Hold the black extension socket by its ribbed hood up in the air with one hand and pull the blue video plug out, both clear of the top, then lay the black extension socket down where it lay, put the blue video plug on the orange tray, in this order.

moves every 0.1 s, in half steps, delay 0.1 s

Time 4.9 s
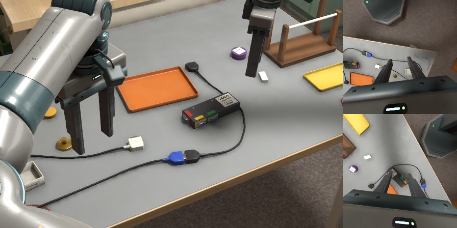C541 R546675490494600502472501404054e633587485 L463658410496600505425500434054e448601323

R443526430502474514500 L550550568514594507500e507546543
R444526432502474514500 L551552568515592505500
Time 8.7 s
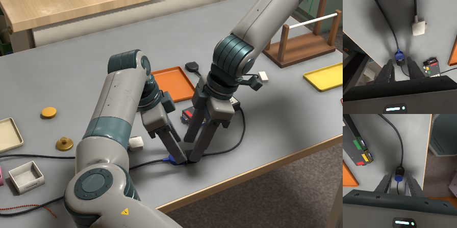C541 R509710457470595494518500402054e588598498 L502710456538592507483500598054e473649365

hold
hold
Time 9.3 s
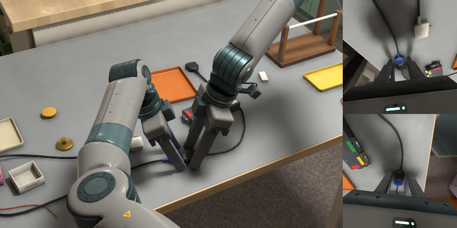C541 R509715457470595494518500402048e586601499 L502715456538592507483500598054e473650365

R501498497500500500490 L501498497501500502467
R501498497500500500490
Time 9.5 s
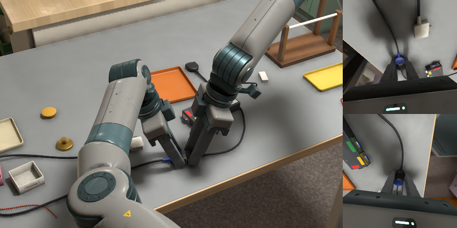C541 R509715457470595494518500402033e586600499 L502715456538592507483500598033e473650366

R501498497500500500490
hold
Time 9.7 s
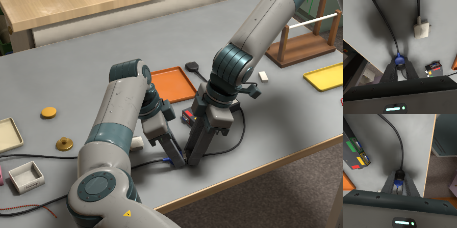C541 R509715457470595494518500402033e587600499 L502715456538592507483500598033e473650366

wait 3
R501482497 L501482497500500500500
R501462497 L501462497
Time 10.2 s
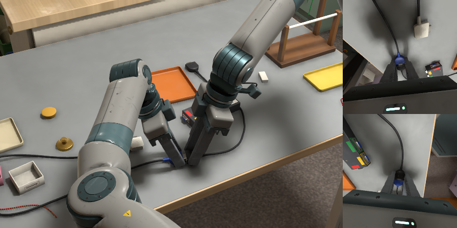C541 R509715457470595494518500402033e587600499 L502715456538592507483500598033e473650366

R501434497 L501434497
R500414496e534454484 L501414497
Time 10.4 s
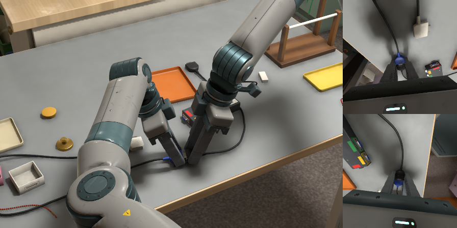C541 R509713457470595494518500402033e587599499 L502713456538592507483500598033e473649366

R500416496 L500416496
R500432496 L500432496
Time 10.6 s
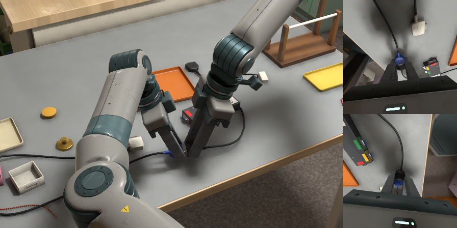C541 R509707457470595494518500402033e590596498 L502707456538592507483500598033e473646366

R503458497 L496458495
R501478497 L490478496
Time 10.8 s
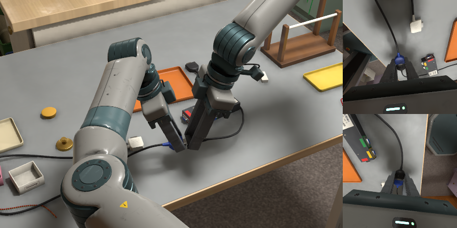C541 R509701457470595494518500402033e592592496 L502701455537592507483500598033e472643366

L481490495
L471496492
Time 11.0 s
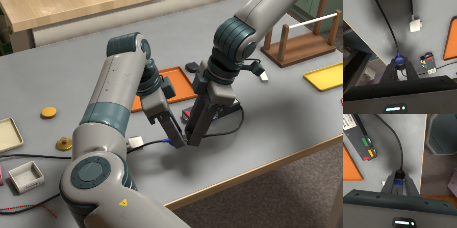C541 R509699457469595494518500402033e594591496 L502699455538592507483500598033e472642366

L461498490
L454500488
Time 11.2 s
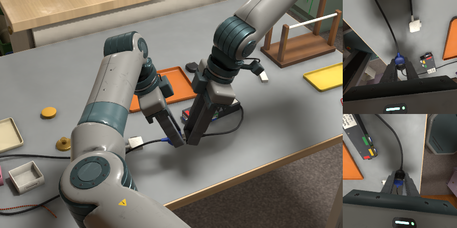C541 R508698457468595494518500402033e594591496 L501698455539592507483500599033e472642366

L452500487
L468498491
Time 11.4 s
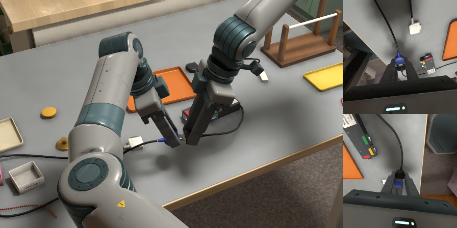C541 R509699457469595494518500402033e594592496 L498699455539592507483500598033e471642365

hold
hold
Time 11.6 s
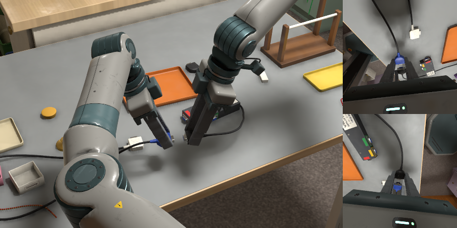C541 R509699457470595494518500402033e594591496 L495698454538592507483500598033e470642364

L497498497
hold
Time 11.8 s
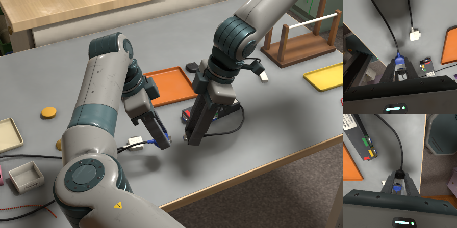C541 R509699457470595494518500402033e594591496 L494699454538592507483500598033e470642364

hold
hold
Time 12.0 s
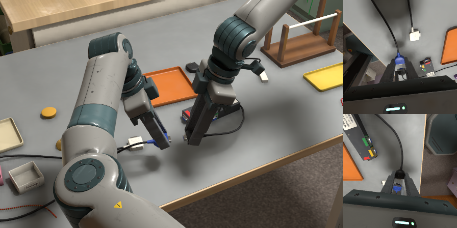C541 R509699457470595494518500402033e594591496 L493699454538592507483500598033e470641364

R501516497 L503512497
R501534497 L503526497e506510504
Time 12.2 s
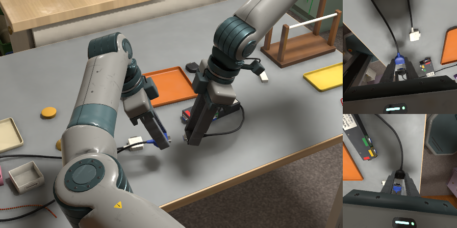C541 R509699457470595494518500402033e594591496 L493699454538592507483500598033e470641364

R502556499 L503544497
R502568499 L501554497
